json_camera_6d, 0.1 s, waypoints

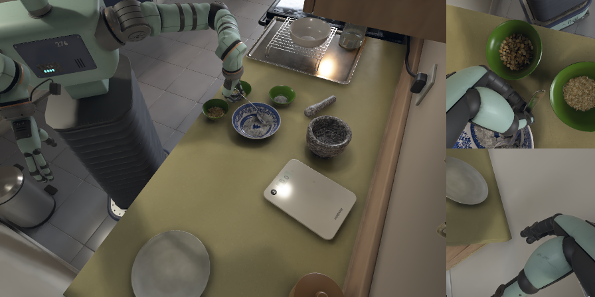R -406 27 666, 5 58 81, 22 79 -58, 81, tips 13 -10 103, 18 89 104, 3 90 105. L 58 -190 983, 56 13 82, 57 -77 -27, 0, tips 11 -33 104, 15 -42 104, 3 -44 104. Camera 771, -5 -58 -81
{"right": {"position": [-0.406, 0.027, 0.666], "rotation": [0.975, -0.203, 0.088, 0.216, 0.787, -0.578], "gripper": 0.081, "thumb": [0.013, -0.010, 0.103], "index": [0.018, 0.089, 0.104], "middle": [0.003, 0.090, 0.105]}, "left": {"position": [0.058, -0.190, 0.983], "rotation": [-0.597, -0.622, 0.507, 0.574, -0.772, -0.271], "gripper": 0.000, "thumb": [0.011, -0.033, 0.104], "index": [0.015, -0.042, 0.104], "middle": [0.003, -0.044, 0.104]}}

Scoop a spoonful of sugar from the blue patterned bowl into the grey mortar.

{"right": {"position": [-0.406, 0.027, 0.666], "rotation": [0.975, -0.203, 0.086, 0.215, 0.787, -0.578], "gripper": 0.081, "thumb": [0.013, -0.010, 0.103], "index": [0.018, 0.089, 0.104], "middle": [0.003, 0.090, 0.105]}, "left": {"position": [0.048, -0.179, 0.975], "rotation": [-0.659, -0.598, 0.455, 0.413, -0.794, -0.445], "gripper": 0.000, "thumb": [0.013, -0.053, 0.094], "index": [0.017, -0.030, 0.097], "middle": [0.004, -0.036, 0.100]}}
